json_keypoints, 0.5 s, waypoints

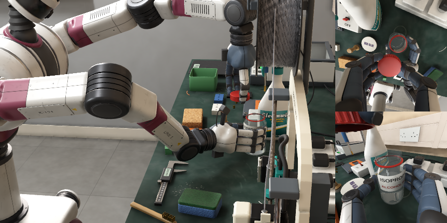R 818 93 834, 76 64 -14, 64 -77 1, 56, tips 0 -38 145, 23 35 146, 0 36 147, -23 36 146. L 780 108 944, 0 0 -100, 25 -97 0, 46, tips 0 29 144, 23 -26 145, 0 -35 146, -23 -26 146. Camera 834 -1241 1496, -17 90 -41, 98 17 -4
{"right": {"points": [727.0, 16.7, 850.3, 793.6, 122.2, 833.5, 842.6, 63.9, 833.9], "thumb": [0.0, -38.3, 144.6], "index": [23.0, 35.3, 146.4], "middle": [0.0, 35.6, 146.5], "ring": [-23.0, 35.8, 146.4]}, "left": {"points": [780.4, 108.1, 1064.1, 788.7, 75.4, 944.2, 771.9, 139.7, 943.9], "thumb": [0.0, 29.1, 144.1], "index": [23.0, -26.3, 145.5], "middle": [0.0, -35.1, 146.5], "ring": [-23.0, -26.4, 145.6]}}

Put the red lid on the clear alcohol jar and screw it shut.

{"right": {"points": [689.7, 11.6, 841.8, 760.9, 111.6, 825.2, 800.5, 64.5, 825.5], "thumb": [0.0, -8.5, 136.7], "index": [23.0, 18.9, 143.6], "middle": [0.0, 18.5, 143.6], "ring": [-23.0, 18.4, 143.4]}, "left": {"points": [785.7, 92.8, 1038.7, 792.3, 67.3, 918.9, 779.2, 117.2, 918.6], "thumb": [0.0, 2.7, 134.1], "index": [23.0, -15.8, 142.8], "middle": [0.0, -10.1, 140.5], "ring": [-23.0, -14.4, 142.6]}}
